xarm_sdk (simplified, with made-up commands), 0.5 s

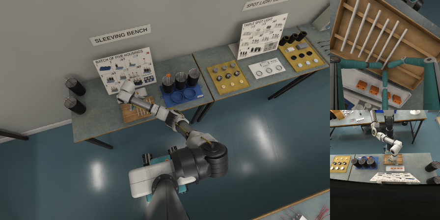R 572 98 -1, 0 0 -100, -4 100 0, 17, tips 0 -15 167, 13 7 167, -13 8 167. Base. Camera 36 -16 1159, 35 -9 -93, -24 -97 0
arm.set_servo_cartesian([571.6, 98.2, -1.4, 179.8, 0.1, -177.7])
arm.set_gripper_position(81)
arm.move_thumb(0.0, -14.6, 167.3)
arm.move_index(13.0, 7.4, 167.4)
arm.move_middle(-12.7, 7.5, 167.5)
base.move(0.0, 0.0, 0.0)

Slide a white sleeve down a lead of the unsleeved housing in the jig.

arm.set_servo_cartesian([571.3, 98.6, -8.5, 179.8, 0.1, -177.7])
arm.set_gripper_position(76)
arm.move_thumb(0.0, -13.1, 167.3)
arm.move_index(12.1, 6.9, 167.4)
arm.move_middle(-12.0, 6.9, 167.3)
base.move(0.0, -0.1, 0.0)
